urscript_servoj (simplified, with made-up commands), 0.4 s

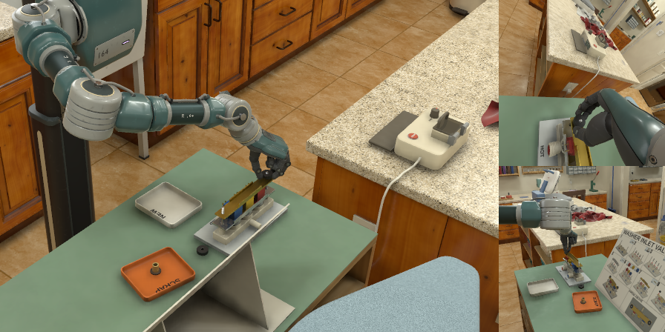R joints 90 28 -107 98 72 -38 26, 539 70 959, -1 0 -100, 58 81 0, 18, tips 14 30 124, 24 63 126, 6 63 125, -10 42 56, -22 42 51. Torso joints 754. Base. Camera 1312 -1154 2045, -45 67 -59, 81 59 5
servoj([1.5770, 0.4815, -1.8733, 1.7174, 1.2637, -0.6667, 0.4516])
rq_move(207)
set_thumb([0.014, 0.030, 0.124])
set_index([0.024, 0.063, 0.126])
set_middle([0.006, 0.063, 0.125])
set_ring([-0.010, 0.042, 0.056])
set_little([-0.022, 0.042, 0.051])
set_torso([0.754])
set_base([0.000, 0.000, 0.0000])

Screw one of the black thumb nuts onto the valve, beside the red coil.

servoj([1.5291, 0.3875, -1.8173, 1.8231, 0.8126, -1.1358, 1.3930])
rq_move(247)
set_thumb([0.018, 0.043, 0.121])
set_index([0.022, 0.054, 0.123])
set_middle([0.006, 0.056, 0.123])
set_little([-0.021, 0.041, 0.052])
